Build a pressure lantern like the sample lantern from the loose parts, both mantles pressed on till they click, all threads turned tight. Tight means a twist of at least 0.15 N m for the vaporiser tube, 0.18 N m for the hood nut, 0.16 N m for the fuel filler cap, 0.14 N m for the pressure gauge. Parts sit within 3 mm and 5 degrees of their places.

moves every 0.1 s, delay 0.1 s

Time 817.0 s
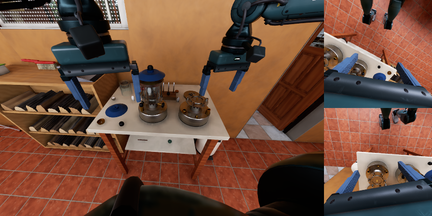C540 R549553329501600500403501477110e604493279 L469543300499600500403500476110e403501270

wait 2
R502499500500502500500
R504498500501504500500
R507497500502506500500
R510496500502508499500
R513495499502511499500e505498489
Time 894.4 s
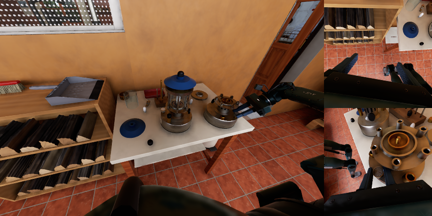C540 R600604354429570504507501600029e623545282 L391554275501591543600500497110e369548195

R502500504500534500500
R503500504500539500500
R504500504499540500500
R504501503499540500500e509500458
R504501503500538500500e506500467
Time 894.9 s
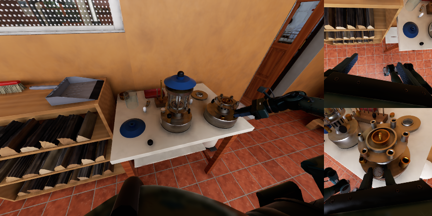C540 R600604356448571548568500574029e631543258 L391554275501590543600500497110e369548196

R504500502500531500500e504496479
R504500502500524500500e501489490 Le500497499
R504501502500522500500e500487496 Le500502503
R503501501500522500500
R503501501500521500500
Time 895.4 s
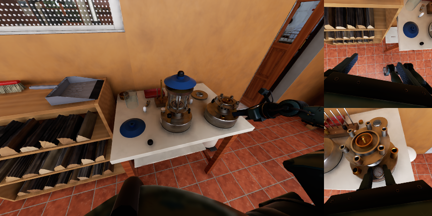C540 R601603357476571567594500534029e632538252 L391554275501590543600500497110e369548196

R503501501500520500500
R503501501499520501500
R503502500499524501500
R503502500500530500500
R503501500500527500500
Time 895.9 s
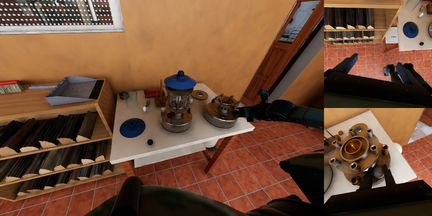C540 R602603357506571571600500491029e631540255 L391554275501591543600500497110e369548196

R502501500500514501500
hold
hold
hold
R500501500500500501510
hold
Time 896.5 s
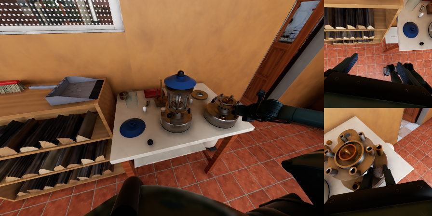C540 R602603357515570569598500479029e631541257 L391554275501591543600500497110e369548196

hold
R500501500500500500500
R499501500500494500500
R498501500499480500500
R498500500500471500500
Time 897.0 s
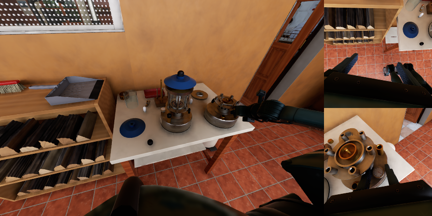C540 R602604357506571570600500492039e631540255 L391554275501591542600500497110e369548196

R499498500501474500500e500488490
R499498500501479500500
R498499500500481500500e499489500
R499500500500482500500
R499500500500482500500
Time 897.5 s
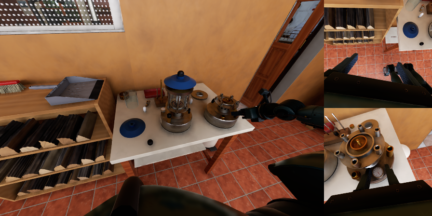C540 R601604357478571567595501531039e631535253 L391554275501590543600500497110e369548196

R498500500500481500500
R498500499500480500500
R498500499500479500500
R497500499500474500500
R497500499501467500500
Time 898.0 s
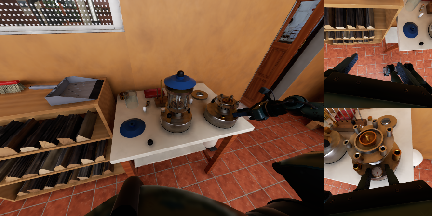C540 R601604356454571553576501565039e631539257 L391554275501590543600500497110e369548196

R497499498501462500500
R497499497501460500500
R498500497500460500500
R498501497500461500500
R499501497500472500500
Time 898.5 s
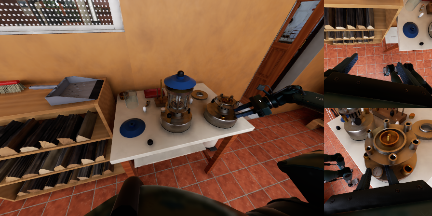C540 R600603355429570510515500599039e624548278 L391554275501590543600500497110e369548196

hold
hold
hold
hold
hold
Re500495501
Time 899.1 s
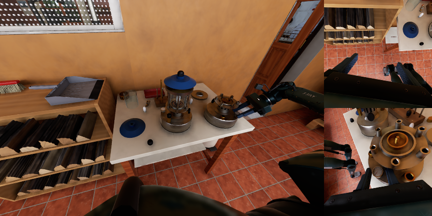C540 R600603355429570503504500600039e622549282 L391554275501591542600500497110e369548196

hold
R500500501e499492503 Le499500500
Re499491504
hold
Re499493503 Le500498499
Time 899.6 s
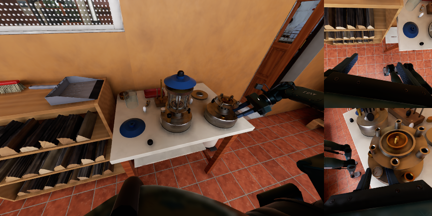C540 R600604355429570503505501600039e622545283 L391554275501590543600500497110e369548196

hold
R499499501e498491503 Le499500500
Re497491504
Re497491504 Le500501503
hold
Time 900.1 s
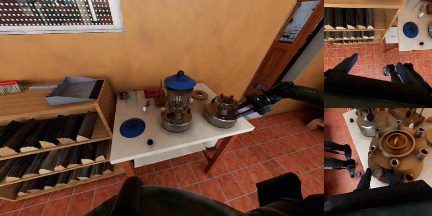C540 R600604355429570503505501600039e621541284 L391554275501591542600500497110e369548196

R500501500500499500500
hold
hold
R500500499500500500479
hold
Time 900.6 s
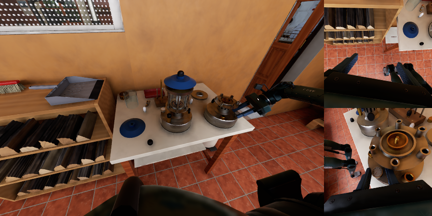C540 R600604355429570502504501600038e621540285 L391554275501591542600500497110e369548196

hold
hold
hold
R500500503500511500500
R501500504500526500500
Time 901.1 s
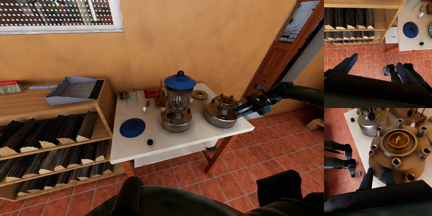C540 R600604354429570506509501600029e622541282 L391554275501591543600500497110e369548196

R502500504500537499500
R503500504500540499500
R504500503500540500500
R504500503500539500500
R504500503500536500500e505502471
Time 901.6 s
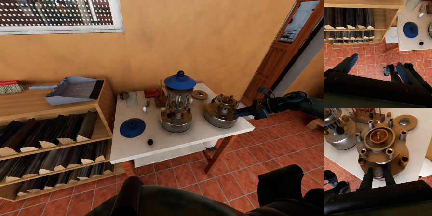C540 R600604356450571550571500570029e631547256 L391554275501590543600500497110e369548196

R504500502500530500500e503493482
R504500502500526500500
R504500501500524500500
R503500501500524500500
R503500501500523500500
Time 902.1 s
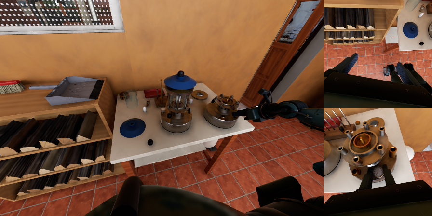C540 R601604357480571568596500528029e632544250 L391554275501591543600500497110e369548196

R503501500500523500500
R503501500500527500500
R503501500500530501500
R502501500500524501500
R501500500500512500500
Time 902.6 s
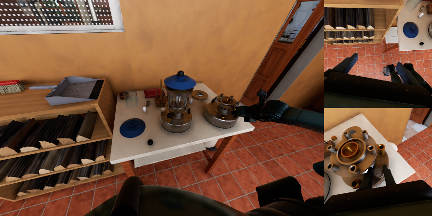C540 R602604357513570570598500482029e631544256 L391554275501591542600500497110e369548196

hold
hold
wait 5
R500500500500500501510
hold
hold
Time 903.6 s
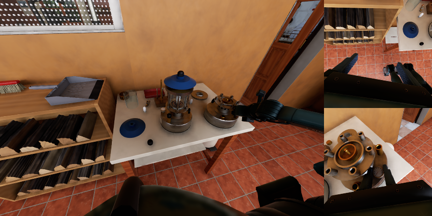C540 R602604357514571569598501479035e631544256 L391554275501591542600500497110e369548196

hold
R499500500500493500500
R498501500500479500500
R498500500500471500500
R499499500500472500500
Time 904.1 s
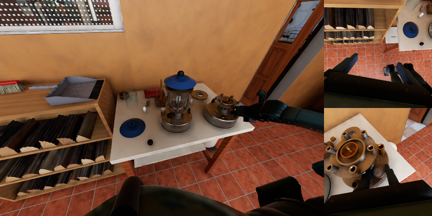C540 R601604357501571570600501498039e632544252 L391554275501591542600500497110e369548196

R499499500501476499500e500489497 Le500499500
R499499500501479499500
R498500500500479500500
R498499500500478500500
R498499499500477500500
